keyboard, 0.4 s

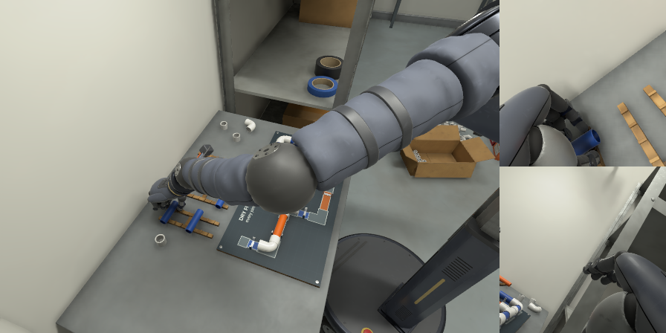R 466 549 736, -86 50 11, -50 -86 6, 96, tips 15 -12 123, 21 106 124, 4 106 125, -13 107 122, -28 104 102. L -228 675 480, 0 100 0, 93 0 -37, 14, tips 15 -26 124, 15 -67 125, 6 -43 75, -10 -40 66, -21 -39 59. Camera 700, -1 73 68, 100 1 0

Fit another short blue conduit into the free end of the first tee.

L> x8 thumb 0 -4 0 index 0 2 0
